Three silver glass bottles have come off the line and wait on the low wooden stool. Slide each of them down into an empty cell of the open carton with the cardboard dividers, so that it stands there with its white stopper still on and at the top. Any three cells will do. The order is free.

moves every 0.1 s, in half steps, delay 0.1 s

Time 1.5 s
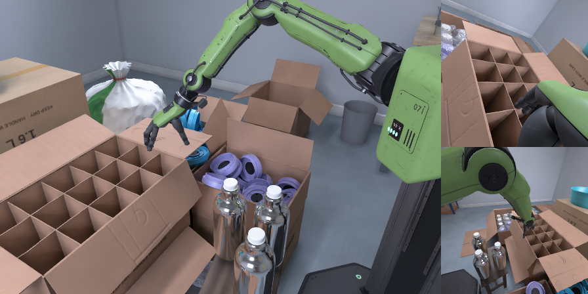C532 R460640476500600500403500475096t515488623i521606624m504606625r487607622e532539491

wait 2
Ri501500500r500489501
Ri502500500m501500500r500458494
Rm502500500r502436467
Rm502500500r503448447
Ri501500500r502476456
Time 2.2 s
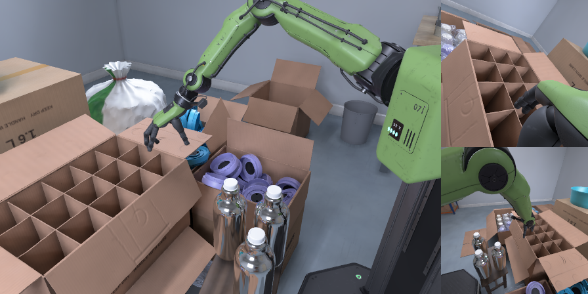C532 R460640476500600500403500474096t515488623i523605624m505606625r488564614e532539491

Rr501496478
Rr500499493
Rr500500495
R500498500r500501496
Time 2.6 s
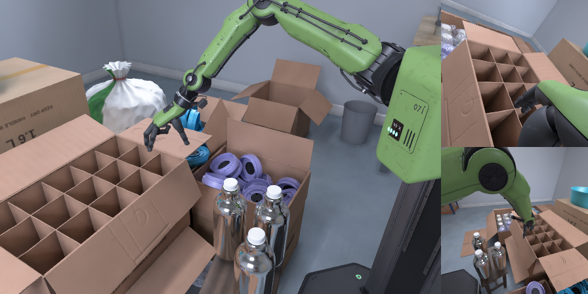C532 R460640476500600500403500474096t515488623i524605624m506606625r490539570e532539491

R500492500e500492500
R500484500e500484500
R501476498e500476500
R501470498e500470500
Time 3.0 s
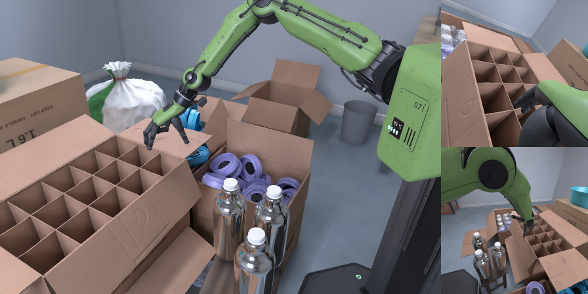C532 R459638476500600500403500474096t515488623i524605624m506606625r490540566e532537491

R500464500e500464500
R500456500e502460501
R503450499e504454505
R503444499e506452506
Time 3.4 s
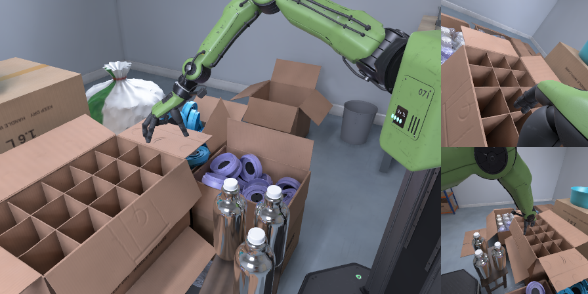C532 R459632476500600500403500474096t515488623i524605624m506606625r490540566e532530491

R502444501e504452505
R500448500e503454502
R501454498e500454500
R503452499e500454500
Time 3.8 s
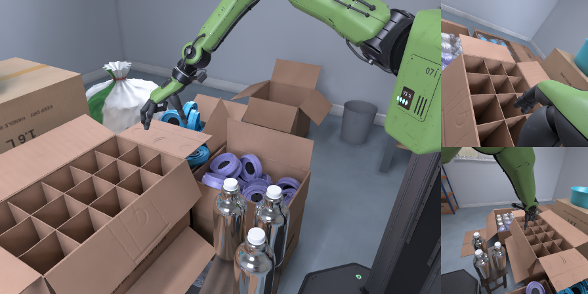C532 R459619476499600499403499474096t515488623i524605624m506606625r490540566e533520491

R503452499e502456501
R502452501e500454500
R502454501e498456499
R501454498e500454500
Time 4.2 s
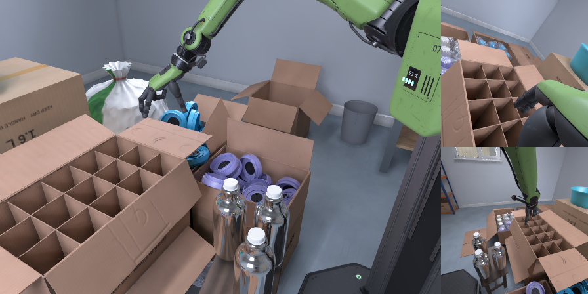C532 R459609476499600499403499474096t515488623i524605624m506606625r490540566e533510491

R501452498e500454500
R501450498e502454501
R502450501e502454501
R502450501e502454501
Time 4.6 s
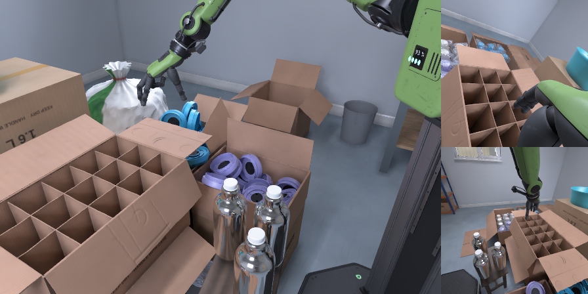C532 R459600476499600499403499474096t515488623i524605624m506606625r490540566e533500491

R500450500e502454501
R501450498e500454500
R503452499e500454500
R503452499e502454501
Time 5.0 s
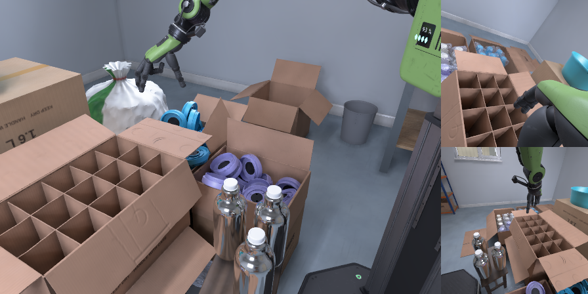C532 R459589476499600499403499474096t515488623i524605624m506606625r490540566e533490491

R502452501e500454500
R501454498e500454500
R501452498e500454500
R501454498e500454500
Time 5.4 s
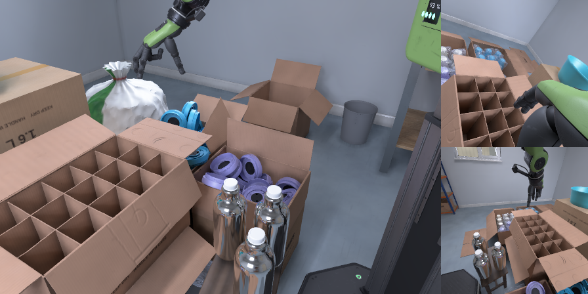C532 R459581476499600499403499474096t515488623i524605624m506606625r490540566e533480491

R502452501e502454501
R502450501e502454501
R500450500e502454501
R501450498e500454500
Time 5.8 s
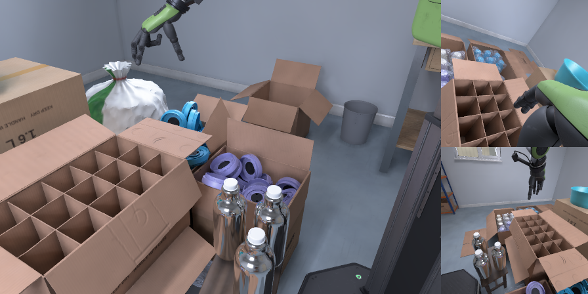C532 R459570476499600499403499474096t515488623i524605624m506606625r490540566e533470491

R501452498e500454500
R503454499e500454500
R502456501e498456499
R502462501e496458495
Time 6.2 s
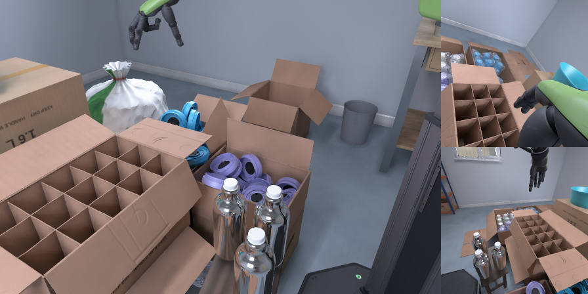C532 R459560476499600499403499474096t515488623i524605624m506606625r490540566e533460491

R500470500e496466495
R499478497e497476498
R499486497e498486499
hold
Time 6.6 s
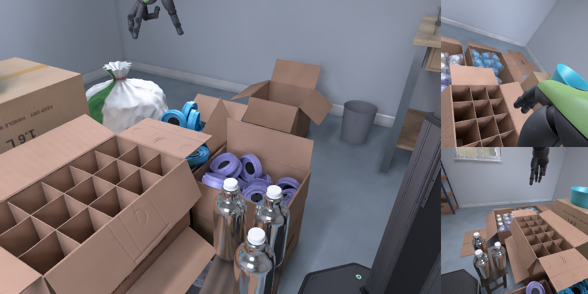C532 R460553476500600500403500475096t515488623i524605624m506606625r490540566e533452491

hold
hold
R513512501t500505501i500494501m500495500
R532526501
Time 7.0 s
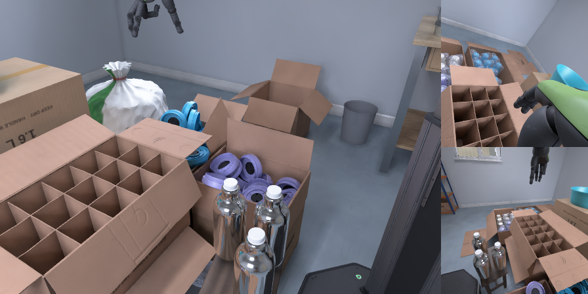C532 R460552476500600500403500475096t515488623i524605624m506606625r490540566e532452491

R550540503m500495500
R563548504t500505501i500498500m500499500
R576556503t500502500i501500500m500498500
R586560502500502500500i500501500
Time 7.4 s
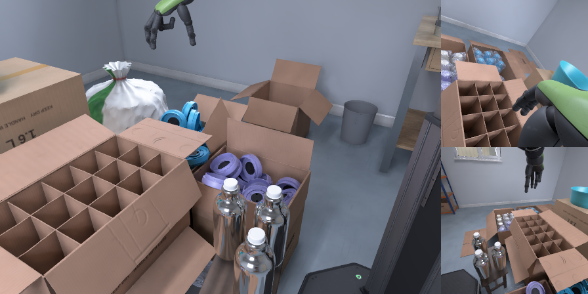C532 R471562477500600500403500474091t515494624i524599625m506601625r490540566e536455497

R591560503t500499500i500501500
R594556505500504500500
R595552503499506502500
R597550500499506502500
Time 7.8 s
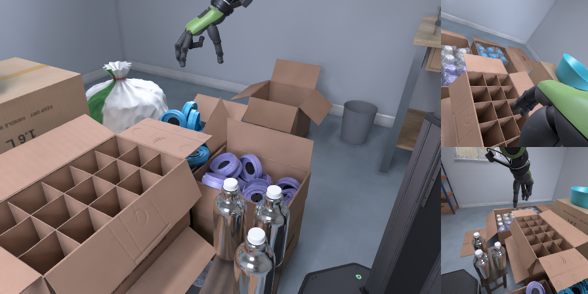C532 R490574478499600500403499477091t515494624i524600625m506600625r490540566e546465509

R598548498499508502500
R596546497501508503500
R588544491500508504500
R580542486500510504500
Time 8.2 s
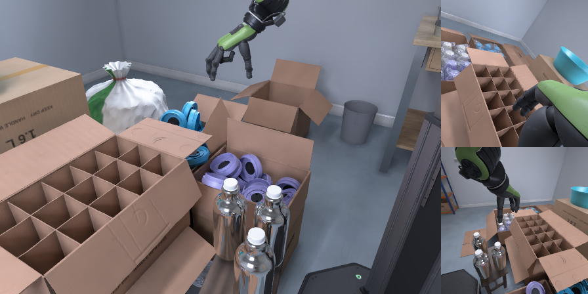C532 R511584477497600500402497482091t515494624i524600625m506600625r490540566e566482522

R568542481500510504500
R555542476500508504500
R545542469500506504500
R536544461500506504500
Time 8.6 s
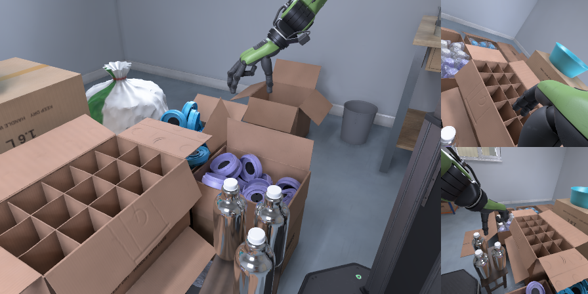C532 R523592474493600499401493489091t515494624i524600625m506600625r490540566e594506523

R526548455500504504500
R517552447500502504500
R508556439500500504500
R499560431500498504500
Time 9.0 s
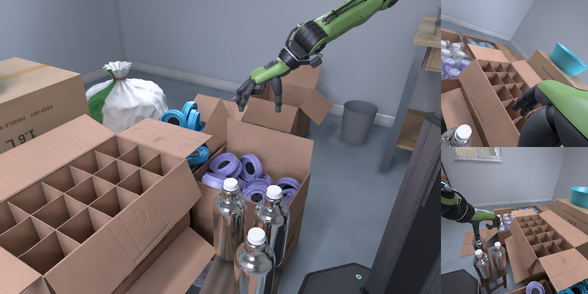C532 R529604463490599499401490492091t515494624i524600625m506600625r490540566e615531508

R490562423500494504500
R484564417501492503500
R483562414501490503500
R483562411499490502500
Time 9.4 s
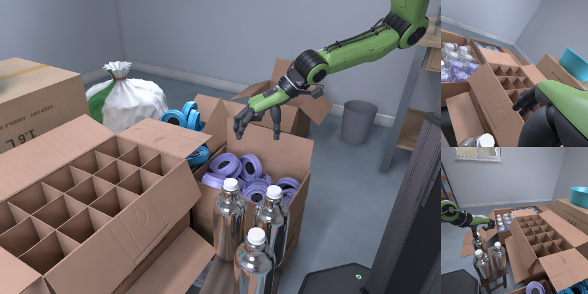C532 R526617447488599499402487487091t515494624i524600625m506600625r490540566e622551481

R484560409499488502500
R485558408499488502500
R487556407499488502500
R491554405500486500500
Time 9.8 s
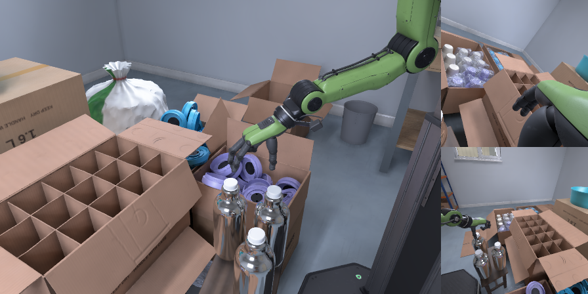C532 R523630428486599497403486479091t515494624i524600625m506600625r490540566e619560458

R497552404500486500500
R504548403500486500500
R509542414500486500500
R511534426500488500500
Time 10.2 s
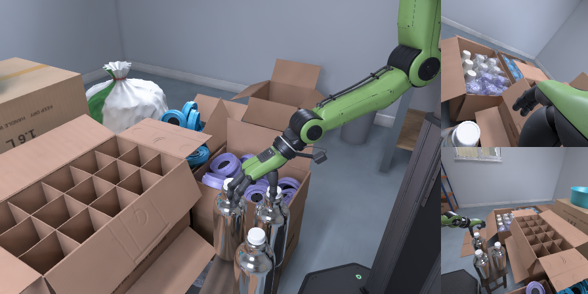C532 R522639410487599496406486470091t515494624i524600625m506600625r490540566e614563441

R509524444500492500500
R507516459500494500500
R502508478
hold
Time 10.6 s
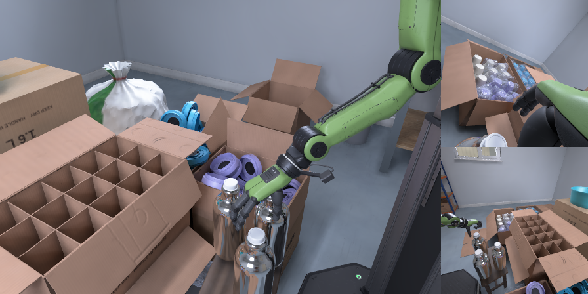C532 R524645398487599495408486463091t515494624i524600625m506600625r490540566e611563433

hold
R501500498
R501504498t500504500i500496500m500496500
R499520497t500505500i500495500m500495500
R498540499i500495500m500495500
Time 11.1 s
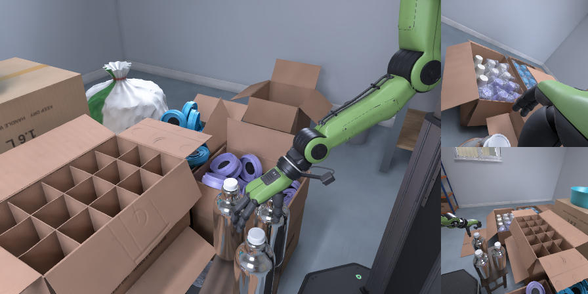C532 R524646397487599495408486463087t515496625i524597625m506598625r490540566e610563432

R497556501t500504500i500495500m500495500
R499562502t500504500i500495500m500495500
R499554502t500504500i500495500m500495500
R500542500t500504500i500495500m500495500
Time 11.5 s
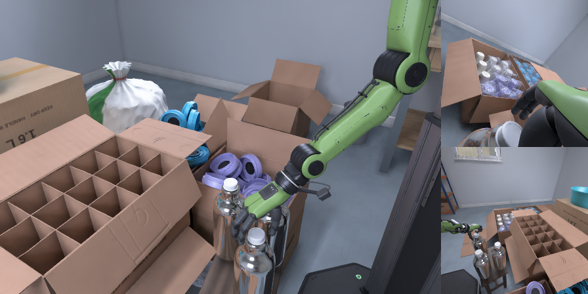C532 R524658397487599495408486463075t515501625i524591625m506591625r490540566e602564432

R500528500t500504500i500495500m500495500
R500518500t500504500i500495500m500495500
R500508500t500504500i500495500m500495500
R500502500t500504500i500495500m500495500
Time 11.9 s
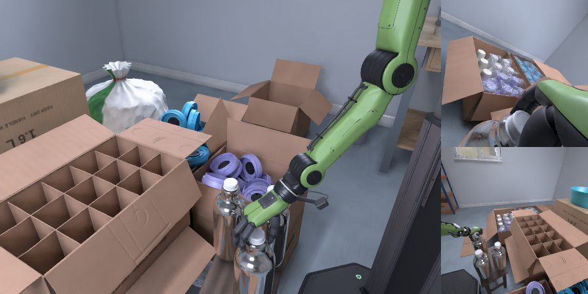C532 R524663397487599495408486463064t515506625i524585625m506585625r490540566e595564431

Rt500504500i500495500m500495500
Rt500504500i500495500m500495500
Rt500504500i500495500m501495500
Rt500504500i500495500m501495500
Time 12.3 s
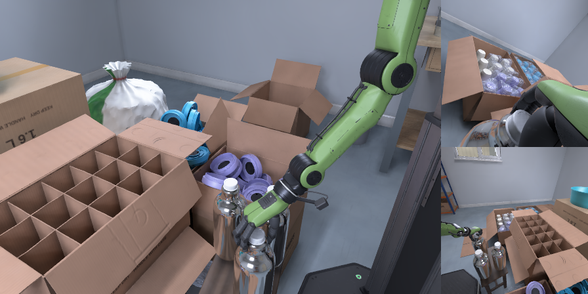C532 R524664397487599495408486463054t515510625i524579625m506579625r490540566e594564431

Rt500499500i500499500m500495500
Rt500505500i500498500m500498500
Rt501518498i499492499m499493498r500500498
Rt502531494i499486497m500488496r500500497
Rt502533493i498484497m500486495
Rt502534492i498482496m500483495r500500497
R500500500500500500500r500500497
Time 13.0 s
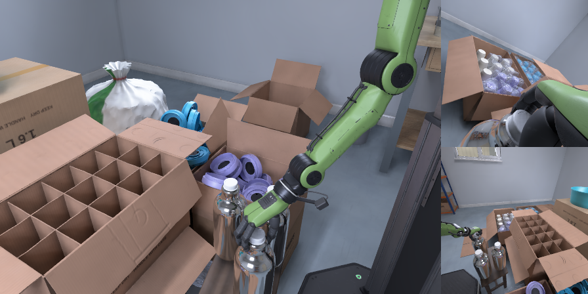C532 R524664397487599495408486463048t515513624i524576625m506576625r490540563e594564431

hold
Rr500500497
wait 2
R497492501r500501498
R494482501
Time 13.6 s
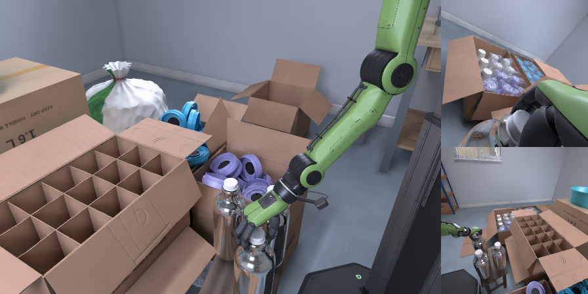C532 R524664397487599495408486463048t515513624i524576625m506576625r490540559e594564431

R488466504499502502500
R484452507r500501499
R476432516500504500500
R466418524500504500500
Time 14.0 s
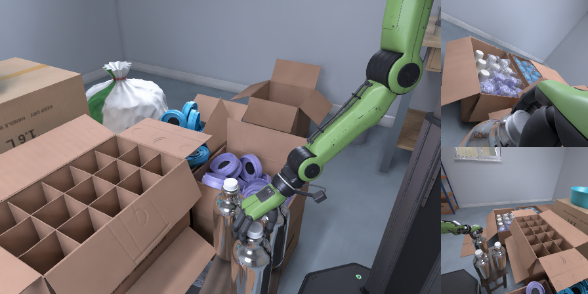C532 R522658398487599495408486464048t515513625i524576625m506576625r490542557e599564432

R454414532500506500500r500501499
R447416540500508500500
R439420544500510500500
R436426549499510502500
